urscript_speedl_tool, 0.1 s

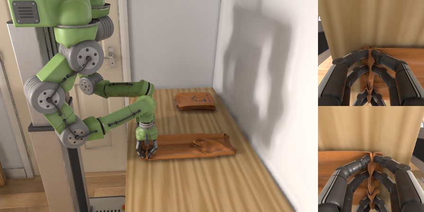R -56 750 973, 0 100 5, -100 0 -9, 2, tips 19 -7 147, 18 12 146, -18 9 147, -18 -9 148. L -65 751 1101, 1 100 -5, 100 0 8, 1, tips 18 6 146, 18 -11 146, -18 -11 146, -18 7 147. Base. Camera 1554, 0 46 89, 100 0 0

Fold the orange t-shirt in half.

speedl(in_tool([-0.001, -0.037, -0.072, 0.09, -0.02, 0.04]), a=5) # right
rq_move(255) # right
set_thumb([0.000, 0.000, 0.000]) # right
set_index([0.000, 0.000, 0.000]) # right
set_middle([0.000, 0.000, 0.000]) # right
set_ring([0.000, 0.000, 0.000]) # right
speedl(in_tool([-0.003, 0.037, -0.077, -0.05, -0.03, -0.04]), a=5) # left
rq_move(255) # left
set_thumb([0.000, 0.000, 0.000]) # left
set_index([0.000, 0.000, 0.000]) # left
set_middle([0.000, 0.000, 0.000]) # left
set_ring([0.000, 0.000, 0.000]) # left
set_base([0.000, 0.000, 0.00])
